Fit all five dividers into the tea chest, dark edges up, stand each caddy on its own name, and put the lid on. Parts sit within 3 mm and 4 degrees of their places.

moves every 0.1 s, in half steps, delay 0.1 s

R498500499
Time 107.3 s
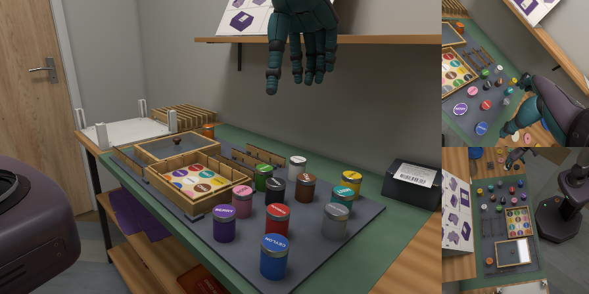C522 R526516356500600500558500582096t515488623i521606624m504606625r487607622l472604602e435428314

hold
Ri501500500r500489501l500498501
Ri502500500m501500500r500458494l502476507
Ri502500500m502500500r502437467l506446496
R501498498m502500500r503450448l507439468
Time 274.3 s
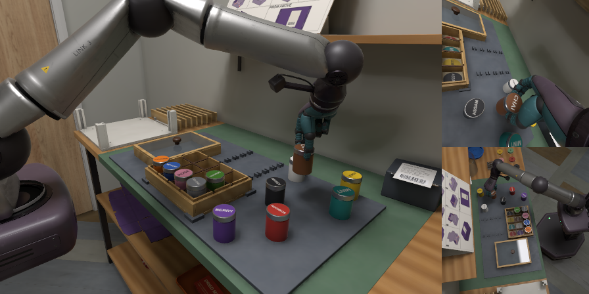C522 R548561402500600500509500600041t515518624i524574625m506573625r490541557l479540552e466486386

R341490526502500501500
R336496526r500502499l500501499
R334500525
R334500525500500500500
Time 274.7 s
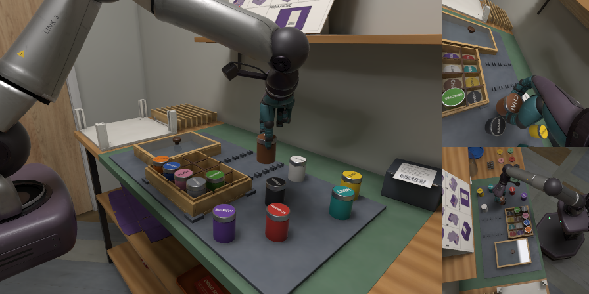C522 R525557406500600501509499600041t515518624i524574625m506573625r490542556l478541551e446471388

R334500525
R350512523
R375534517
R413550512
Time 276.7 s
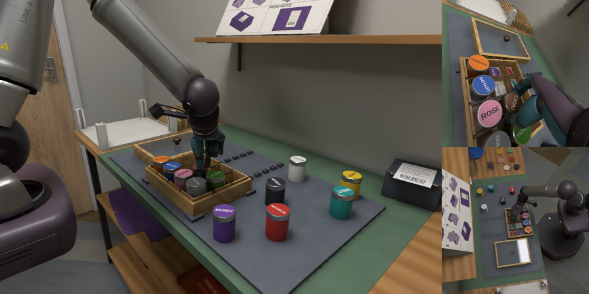C522 R488581412498600498509503600041t515518624i524574625m506573625r490543556l478542551e430464388

hold
hold
R499498497
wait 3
R498500499t501509499i499495499m500496499
Rt500501500i500499500m500499500
R498502499t500498500i500502500m500502500
Rt500497500i500504500m500504500
Rt500493500i500508500m500509500r500499501l500499501
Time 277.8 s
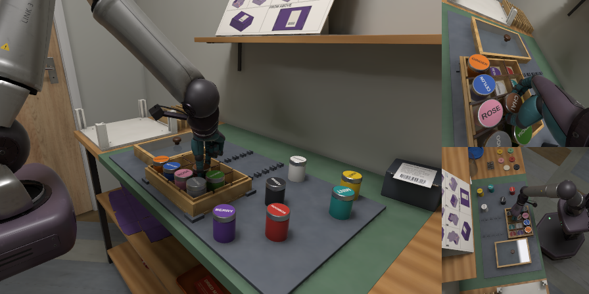C522 R488581412498600498509503600044t515516625i524575625m506574625r490543556l478542551e430465388

Rt500488500i500513500m500514500r500499502
Rt500491500i500510500r500498506l501498505
Rr500499504l501499503
Rt500499500r500499506l501499506
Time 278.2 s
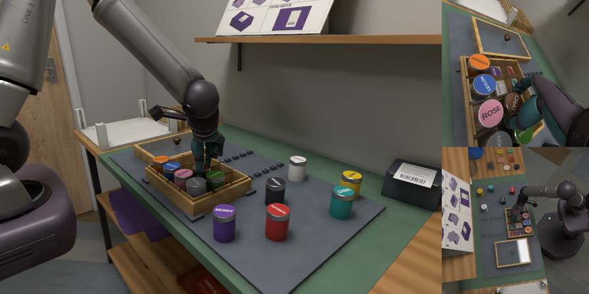C522 R487581412498600498509503600067t515506625i524587626m506587625r490542558l478541553e430465388

Rr500499505
Rl500499504
hold
R501492498r500500501
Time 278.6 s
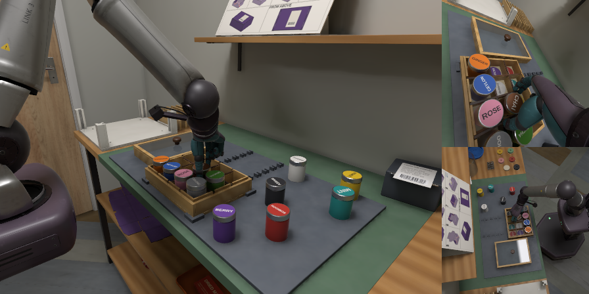C522 R487581412498600498509503600069t514505625i524588625m506589625r490540565l479539559e430465388

R504474500
R517454503
R541436509
R575436516
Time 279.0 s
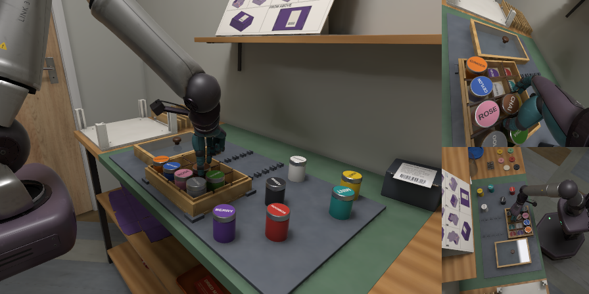C522 R489577413498600498509502600069t514505625i524588625m506589625r490540566l478539559e429464387

R610448523501500498500
R635468529
R649486533
R652494535501500498500
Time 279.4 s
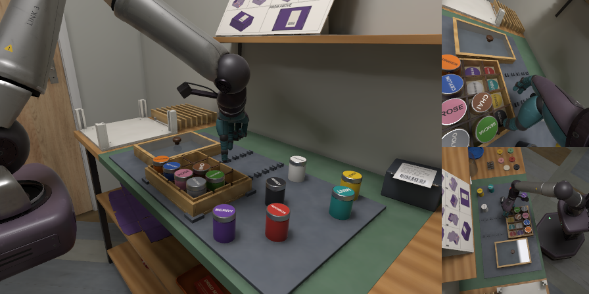C522 R506569417498600498509502600069t514505625i524588625m506589625r490540566l478539559e434467390

R655498534504500498500
R653500533
R653502533
R646506534504500498500
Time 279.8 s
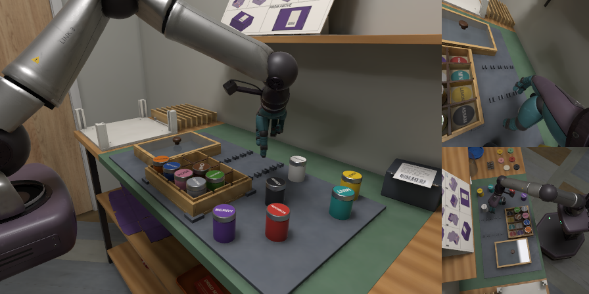C522 R531569423499600498509502600069t514505625i524588625m506589625r490540566l478539559e450479396

R632516530
R607526524
R573534515
R541532509
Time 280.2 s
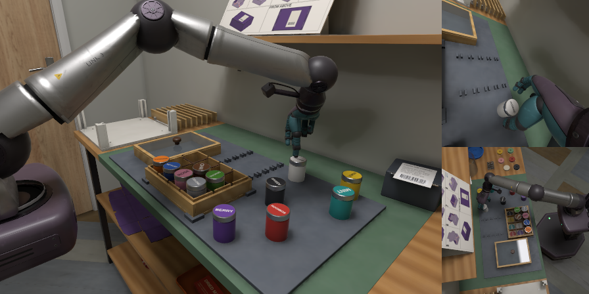C522 R552572428499600499508501600069t514505625i524588625m506589625r490540566l478539559e467495395

R518520504
hold
hold
hold
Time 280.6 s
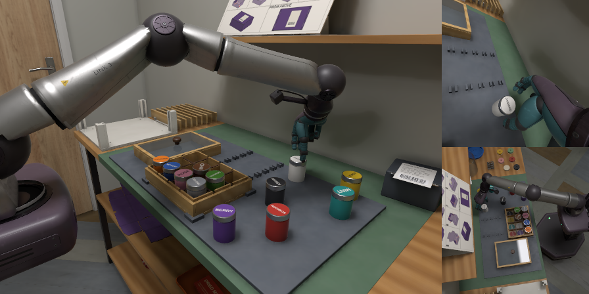C522 R555575429499600500509500600069t514505625i524588625m506589625r490540566l478539559e472501394

R498500499
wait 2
R498514499t501504500i500495500m500495500
R498530499
R498540499i500495500m500495500
R498540499501500498500t500504500i500495500m500495500
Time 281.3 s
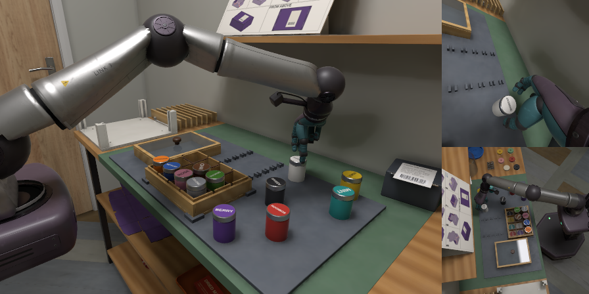C522 R555577429500600500509500600063t515507625i524585625m506585625r490540566l478539559e472502395

R498526499i500495500m501495500
Rt500504500i500495500m501495500
Rt500504500i500495500m500495500
Rt500504500i500495500m500495500
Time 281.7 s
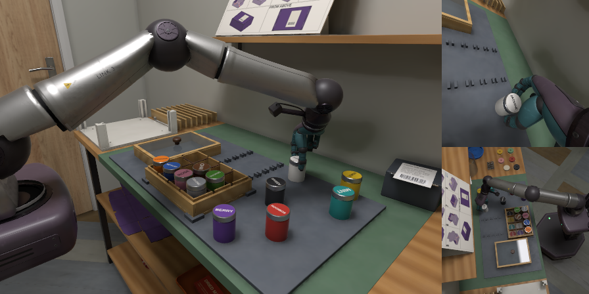C522 R555582429500600500509500600053t515511625i524579625m507579625r490540566l478539559e473504395

Rt500504500i500495500m500495500
Rt500504500i500495500m500495500
Rt500500499i500499500m500495500
Rm500498500
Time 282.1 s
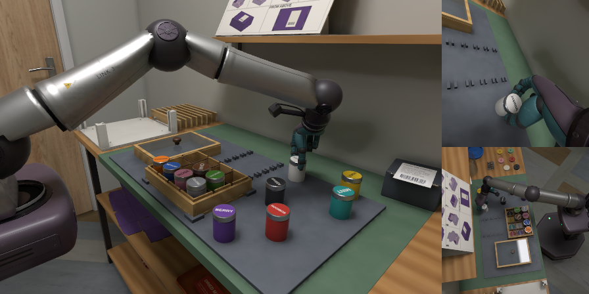C522 R555582429500600500509500600044t515515625i524574626m506573625r490540566l478539559e473504395

Rt500506499i500497499
Rt501513499i499494499m500497499r500500497l501501498
Rt501517498i499492499m500495498
Rm500494498r500500497l501501497
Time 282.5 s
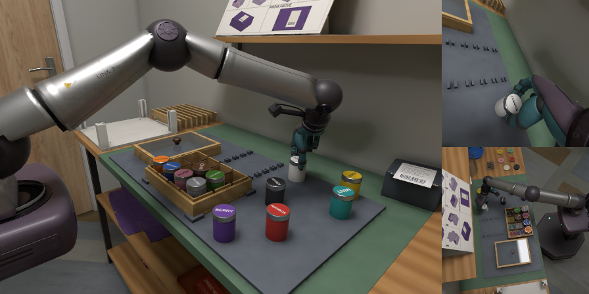C522 R555583429500600500509500600043t515515624i524573625m506572626r490540565l479539559e473504395

R498486499i499491499m500492498r500500497
R498464499i499491498l500500498
R498428499r500500497l500500498
R498390499
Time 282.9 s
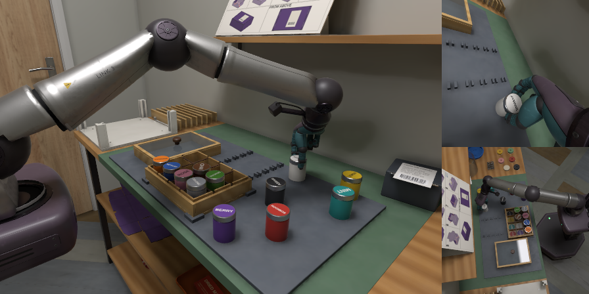C522 R555581429500600500509500600041t515516624i524573626m507571625r490540561l479540556e472503395

R476372497t501516498m499494498r500501497l500501498
R436382493
R389412490r500501498l500501498
R352448489
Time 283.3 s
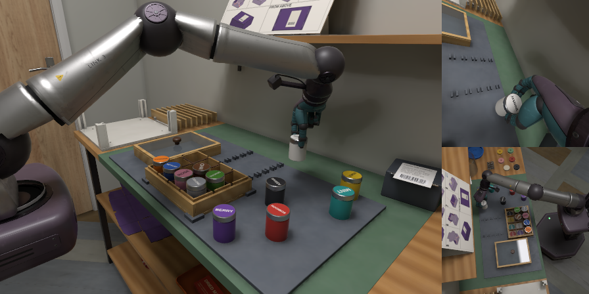C522 R553564429501600500509500600041t515516624i523572625m506571625r490541558l479541553e467495394

R331476488r499501498l500501498
R321494486
R317500484
R316500483e366410450
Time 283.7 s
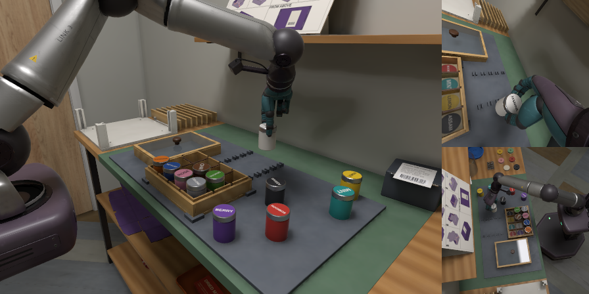C522 R528557427501600501509499600041t515516624i523572625m506571625r490542556l478542551e446476396

R316500483e370416432
R317500484e376424412
R331512485e394438409
R353534487498498503500e423458422
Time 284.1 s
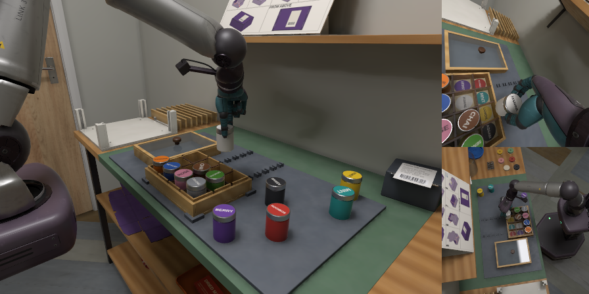C522 R499557425501600501509499600041t515516624i523572625m506571625r490542556l478542551e424462386

R391550489
R436558493t500516497r500501500
R470548496
hold
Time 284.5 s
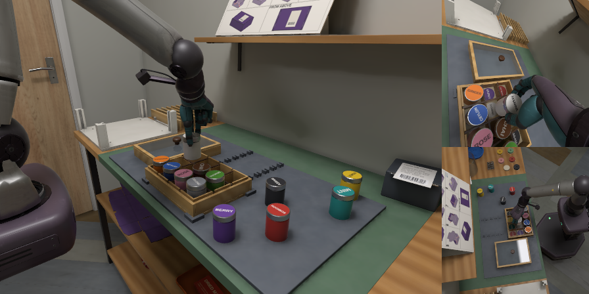C522 R479564423500600500508500600041t515516624i523572625m506571625r490542556l478542551e415457377

R498512496500500500500
R499502497
hold
hold
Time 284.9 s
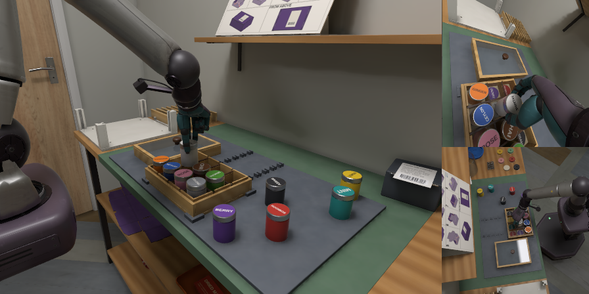C522 R478567423500600500508500600041t514516624i523572625m506571625r490543556l478542551e416458378

R500510500497500501500
R499522502
R499540502496502502500
R499550502
R500554500
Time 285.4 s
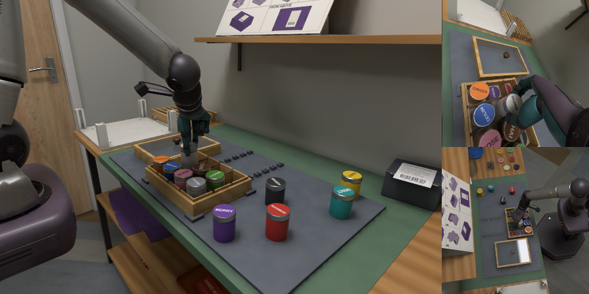C522 R478570424499600498508502600041t514516624i523572625m506571625r490543556l478542551e417459381

R501552498
R499542497
R500530496501500498500
R499516497
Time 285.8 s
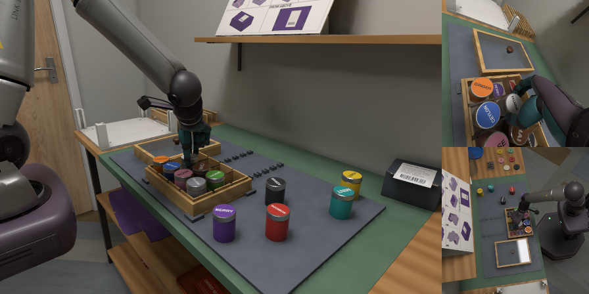C522 R478579424498600497509503600041t514516624i523572625m506571625r490543556l478542551e422462387

hold
R499502497
hold
hold
R499498497
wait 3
R499500497t501509499i500495499m500496499
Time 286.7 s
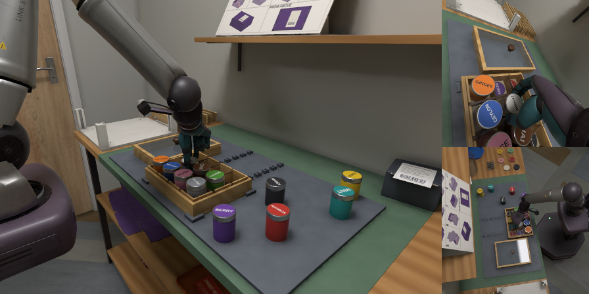C522 R478581424499600498509502600042t514516624i524572625m506571625r490543556l478542551e423463388

Rt500502500i500499500m500499500
R499502497t500498500i500502500m500502500
Rt500496500i500504500m500504500
Rt500493500i500509500m500511500r500499501l500499501
Rt500488500i500514500m500516500r500499504l500500503
Rt501493500m500512500l500499504
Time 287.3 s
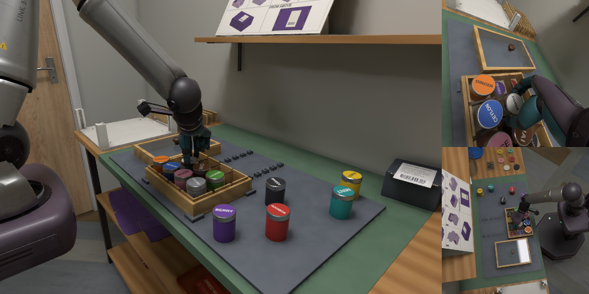C522 R478581424499600498509502600055t514510624i524579625m506579625r490542557l478542552e423463388

Rt501497500r500499507l501498506
hold
Rt500501500r500499505l500500502
Rr500500502l500500502
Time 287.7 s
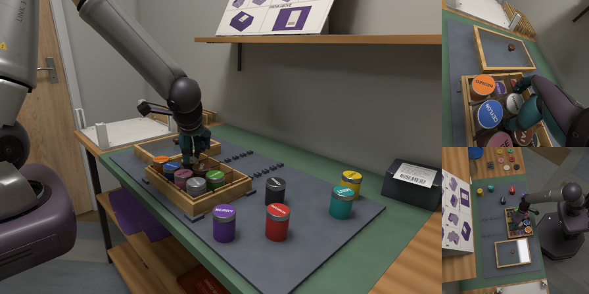C522 R478581424499600498509502600069t515505624i524588625m506588625r490541564l478540558e423463388

hold
R499490497r500500501
R500470496
R506448483
R517430454
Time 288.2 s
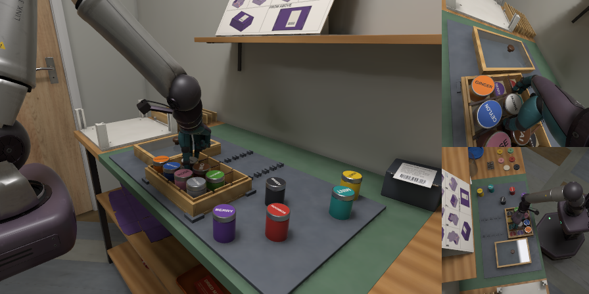C522 R478579423499600498509502600068t515505624i524588625m506588625r490540566l478540559e422462387

R531432418
R548452379502500501500
R559474355
R564490342
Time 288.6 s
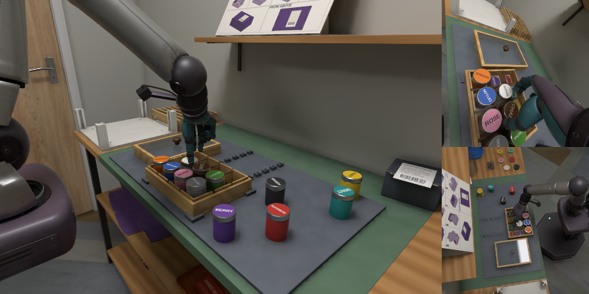C522 R484569411499600499509501600068t515505624i524588625m506588625r490540566l478540559e420458379

R565496338503498499500
R566500336
R563504341
R557514354
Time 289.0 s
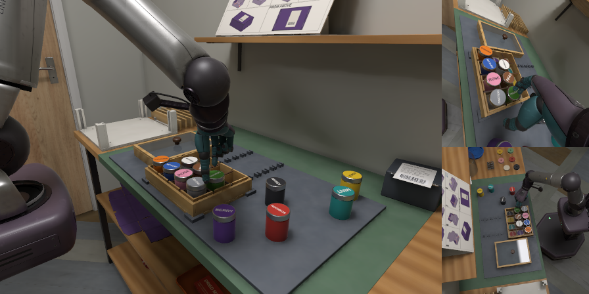C522 R494569385500600500508500600068t515505624i524588625m506588625r490540566l478540559e430460378

R547524378
R533534417
R518536452
R506526478
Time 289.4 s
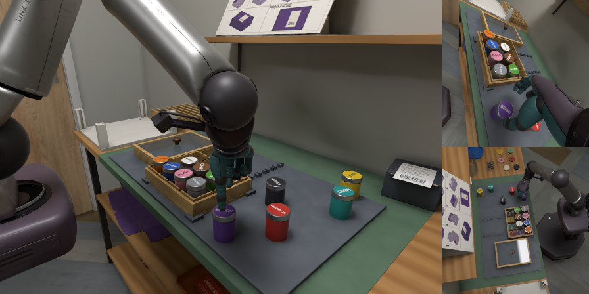C522 R502573367499600500508500600068t515505624i524588625m506588625r490540566l478540559e445466377

hold
hold
hold
hold
R498516499501502498500t500506500i500495500m501495500
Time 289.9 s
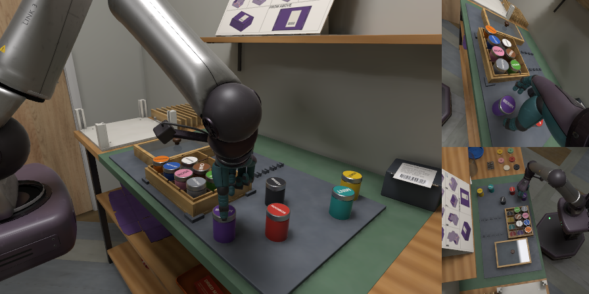C522 R502575365499600500508500600068t515505624i524588625m506588625r490540566l478540559e449468377

R498530496
R498542496i500495500m500495500
R498540496t500505500i500495500m500495500
R498528499t500504500i500495500m500495500
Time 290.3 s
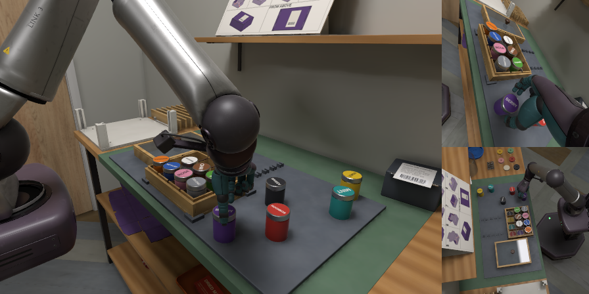C522 R502580365500600500509500600057t515511624i524583625m506583625r490540566l478540559e451470377

Rt500504500i500495500m500495500
Rt500504500i500495500m500495500
Rt500504500i500495500m500495500
R498500499t500504500i500495500m500495500
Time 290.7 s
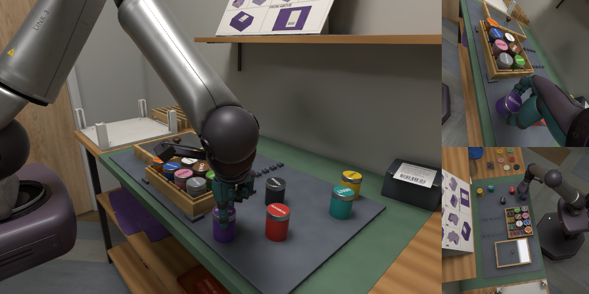C522 R502582365500600500509500600046t515516624i524577625m506576625r490540566l478540559e454471377

Rt500499500i500501500m500495500
Rt500501500i500499500m500499500
Rt500506499i499497499m500498499r500500499l501500499
Rt501513498i499494499m500496498r500500497l501500498
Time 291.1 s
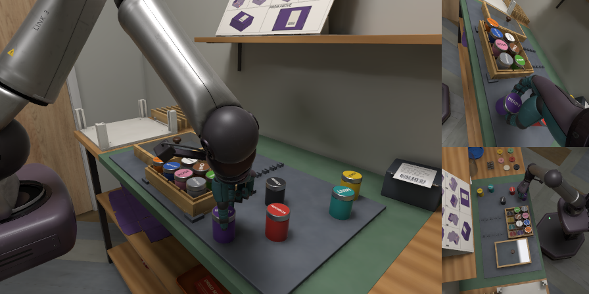C522 R502583365500600500509500600044t515516624i524576625m506574626r490540566l478540559e454471377

Rt501515498i499493499m500494498l501500497
Rr500500497
Rt501514498i500492499m500494499r500500497l501500498
R498488499r500500497l500500498
R498468499r500500497l500500498
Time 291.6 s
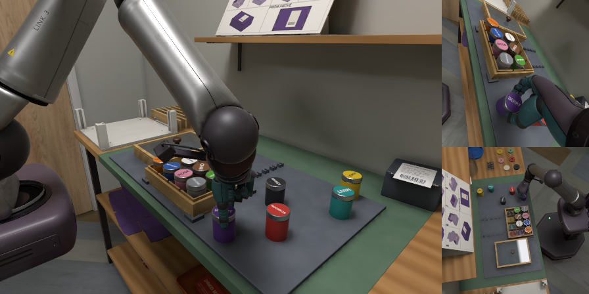C522 R502583365500600500509500600041t515518624i524575625m506573625r490540562l479540556e454471377

R498438499i499492499r500500497l500500498
R498406499
R492384509r500501497l500501498
R485372528
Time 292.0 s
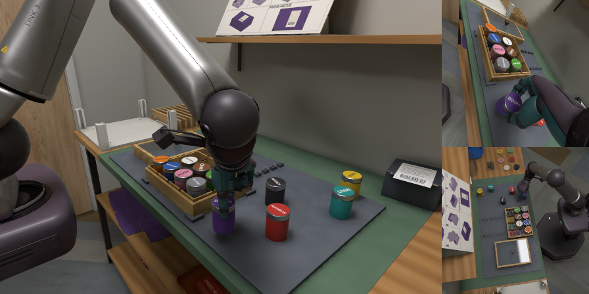C522 R502575365500600500509500600041t515518624i524575625m506573625r490540559l479540554e449468376

R469390561
R452428597r500501499l500501499
R437466625
R430490640
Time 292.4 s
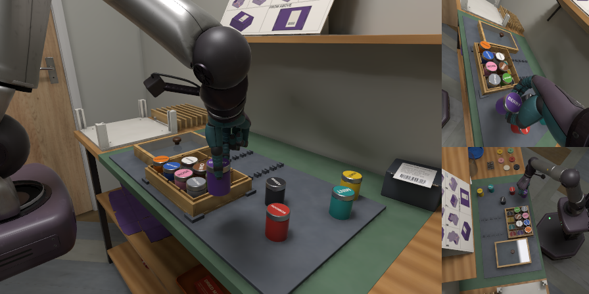C522 R499557373500600500509500600041t515518624i524575625m506573625r490541557l478541552e431459373

R427496645500500500500r499501499
R427498645
R426498647
R428498648
